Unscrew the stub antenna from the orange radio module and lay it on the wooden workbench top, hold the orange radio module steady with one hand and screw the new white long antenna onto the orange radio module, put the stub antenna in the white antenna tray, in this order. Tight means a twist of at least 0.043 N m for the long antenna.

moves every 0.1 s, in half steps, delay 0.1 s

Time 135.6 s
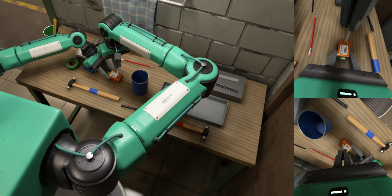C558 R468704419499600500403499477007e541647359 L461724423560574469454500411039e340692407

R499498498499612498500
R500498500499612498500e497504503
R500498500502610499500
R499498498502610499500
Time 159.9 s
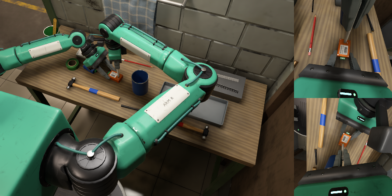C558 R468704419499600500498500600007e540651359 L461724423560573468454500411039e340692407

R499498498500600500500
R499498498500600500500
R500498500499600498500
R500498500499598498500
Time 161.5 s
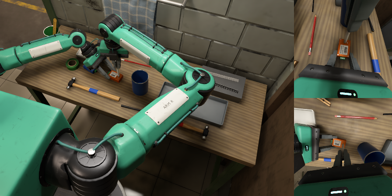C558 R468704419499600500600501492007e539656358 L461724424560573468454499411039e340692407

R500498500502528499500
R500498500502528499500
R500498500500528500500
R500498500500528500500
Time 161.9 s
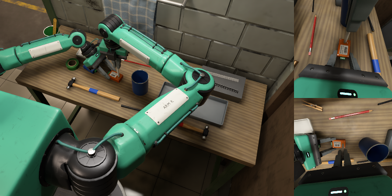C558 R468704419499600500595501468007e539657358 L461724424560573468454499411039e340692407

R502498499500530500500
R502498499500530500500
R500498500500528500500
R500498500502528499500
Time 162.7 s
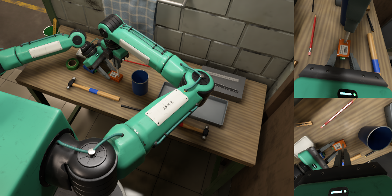C558 R468704419499600500574501433007e539658358 L461724423560574468454499411039e340692407

R500498500500514500500
R499498498500498500500 L499498498500500500500
hold
hold
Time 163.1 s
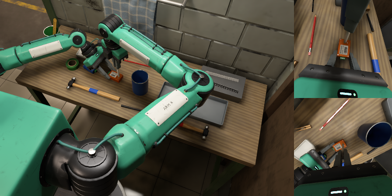C558 R468704419499600500570500429007e539658358 L461724423560574468454499411039e340692407

hold
hold
R500498497500500500517 L500498497500500500517
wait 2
L499498498
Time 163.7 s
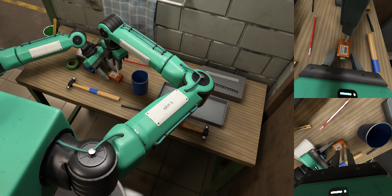C558 R468704419499600500570501429024e539658358 L461724423560574468454499411056e341692407

R499498498
R499480498 L490484503
R499456498 L478466511
R505430496 L459446513
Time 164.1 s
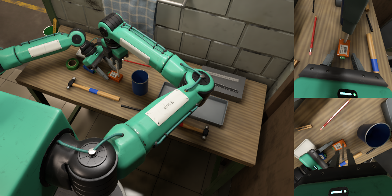C558 R468701419499600500570500429024e539658358 L460722424560573468454499411056e340691407

R513416494502496499500 L442434509
R545438486507490496500 L429434489
R583478478512484493500e555478447 L421446467
R605500473515482490500 L416454455
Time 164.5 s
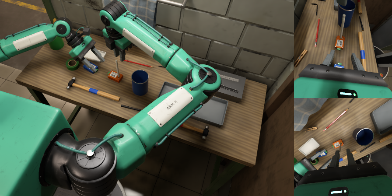C558 R475688417501600504574502432024e542651357 L446709424560574469454499411056e329686408

R609504472515482490500 L417454452e417474480
R606506475514480489500 L415452453
R605508476514480489500 L415454453
R605512483514482491500 L416456455
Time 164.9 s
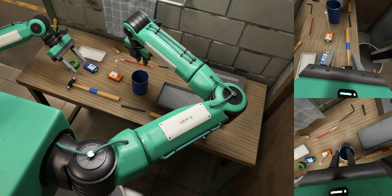C558 R498689412507598516583503444024e557649339 L428699414560574469454500411056e310681404

R607518492514482491500 L419456455
R605528505512484490500 L433462462
R601536518511484491503e520502445 L449472472
R595542531512486493500 L472486484
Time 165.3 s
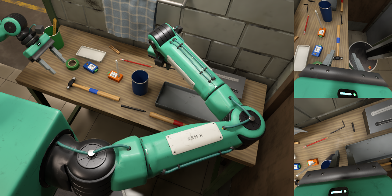C558 R521695412511596526590502456024e565650320 L412691406560574469454500411056e294674396

R590546537511488494500 L489494493
R577558537508490494500
R562566537508492494500
R537564529
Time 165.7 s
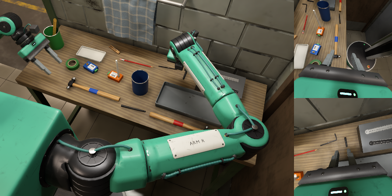C558 R540706420513593533593500464027e567652314 L410690405560573468454499411056e290673394

R517554520
R505532512
hold
R497498500
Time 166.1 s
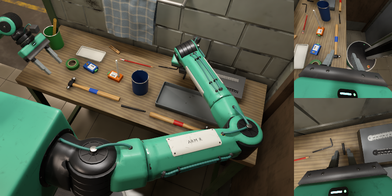C558 R544716424513593535594500465027e566656316 L410690405560573468454499411056e290673394

hold
hold
hold
R503518503500500500496e495500507 Le502494499
R505538506
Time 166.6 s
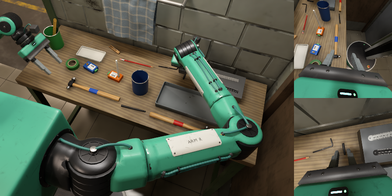C558 R544717424513593535594500465027e566657316 L410690405560573468454499411056e290673394

R505540506
R503530503
R501516502
R499512498
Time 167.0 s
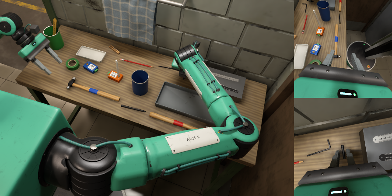C558 R545725426513593535594500465023e564659318 L410690405560573468454499411056e290672394

hold
hold
R500496500501500502477
hold
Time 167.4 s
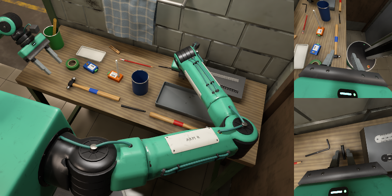C558 R545726426513593535594500465010e564659318 L410690405560573468454499411056e290672394

hold
R499498498
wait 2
R498476494500500497500
R495450491
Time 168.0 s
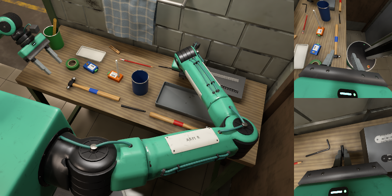C558 R545726426513593535594501465007e564659317 L410690405560573468454499411056e290672394

R491424486
R479410481500496500500
R454414473500490500500e508468494
R431428466500484500500e506472495
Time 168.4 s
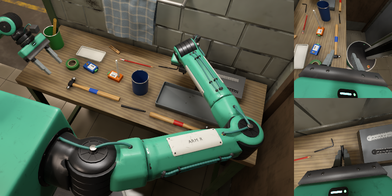C558 R541709423513592536594500467007e567653314 L410690405560573468454499411056e290672394

R417438465498480501500
R412442466498478501500
R406448474498476501500
R401454483500474500500
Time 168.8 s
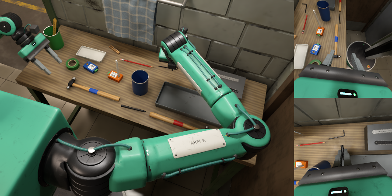C558 R526697416508592537598500479007e567650314 L410690405560573468454499411056e290672394

R395462498499474498500
R392468514500472500500e475494570
R394476525498472501500e470494577
R396482531498472501500e464500579
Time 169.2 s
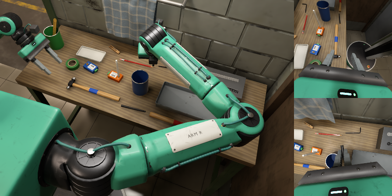C558 R504689416501593538600499499007e564648324 L410690405560573468454499411056e290671394

R396484534500472500500e456502582
R396484534500472500500e452502581
R396486534501472502500e445498581
R396488537501472502500
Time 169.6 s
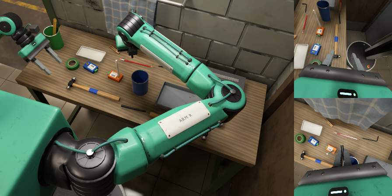C558 R481685423494593536598499520007e555648342 L410690405560573468454499411056e290671394

R398496540501474502500
R401506543500476500500
R407520548500480500500
R413530551501482502500
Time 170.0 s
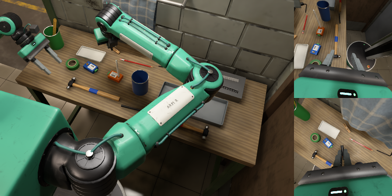C558 R459685432486593534592500539007e541648358 L410690405560573468454499411056e290672394

R418540552503484500500e427518552
R422544553503486500500e426518548
R422546553501486502500e423518545
R427552552501488502500
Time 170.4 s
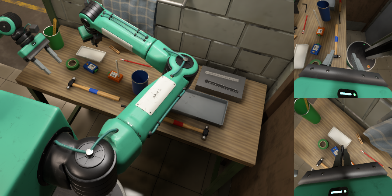C558 R440693444482593532587499550007e525652370 L410690405560573468454499411056e290671394

R443564547503490500500
R463576540
R483570530501498502500
R496554517
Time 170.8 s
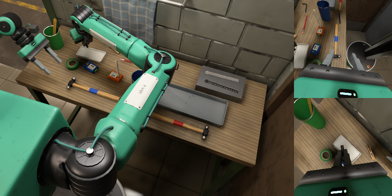C558 R427707454480593531583500556007e510658377 L409690405560573468454499411056e290671394

R502530506502500499500
hold
hold
hold
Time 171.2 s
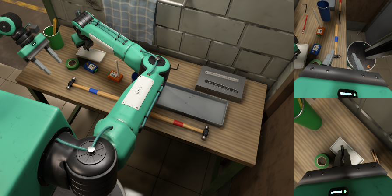C558 R426715457480593531582499557007e507662377 L410690405560573468454499411056e290671394

hold
hold
hold
R503498497
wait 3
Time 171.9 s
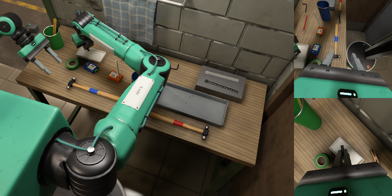C558 R426715457480593531582499557007e507662377 L410690405560573468454499411056e290671394

R502512499501502502500
R503526500500502503500
R503530500
R502524499
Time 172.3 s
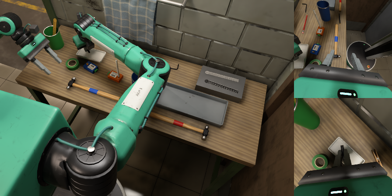C558 R427719457479593531583500556007e507664376 L410690405560573468454499411056e290672394

R500522497
R502518499e494506499
R502512499e496502501
R502508499500502500515e496502501
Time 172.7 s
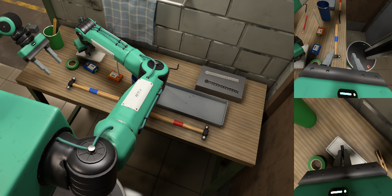C558 R427724457479593531583500556007e506666376 L410690405560573468454499411056e290671394

R500504497500502500511
hold
hold
hold
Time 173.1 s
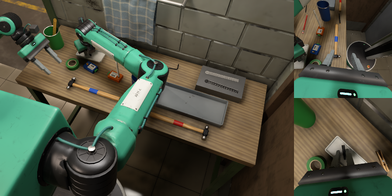C558 R426725457479593531583500555018e506667376 L410690405560573468454499411056e290672394

R503498497
hold
hold
hold
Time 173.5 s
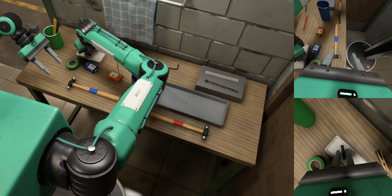C558 R427725457479593531583500555018e506667376 L410690405560573468454499411056e290672394

R500480497
R500460497500500500503
R499438493
R497424484500500500514
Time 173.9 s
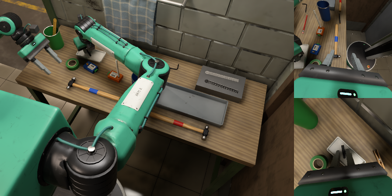C558 R426717457479593531583500555021e507663376 L410690405560573468454499411056e290672394

R496416470
R493420457500500500511e521462501
R492424452e523460499
R492428455500500500505
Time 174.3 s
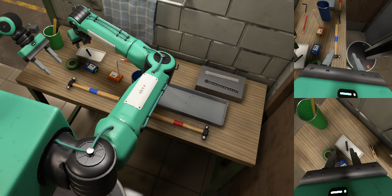C558 R425700449479593531583500555045e512655376 L410690405560573468454499411056e290671394

R494442464
R497458474
R499478483
hold
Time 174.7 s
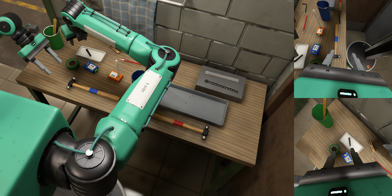C558 R424691444479593531583500555050e514652376 L409690405560573468454499411056e290672394

hold
hold
hold
hold
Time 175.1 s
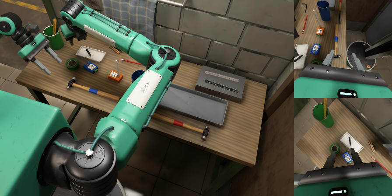C558 R424691443479593531583500555050e514651376 L410690405560573468454499411056e290672394

hold
hold
hold
hold
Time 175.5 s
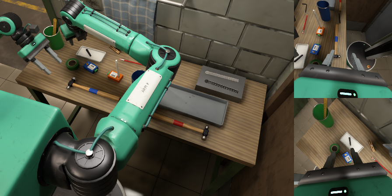C558 R424691443479593531583500555050e514651376 L410690405560573468454499411056e290672394

done
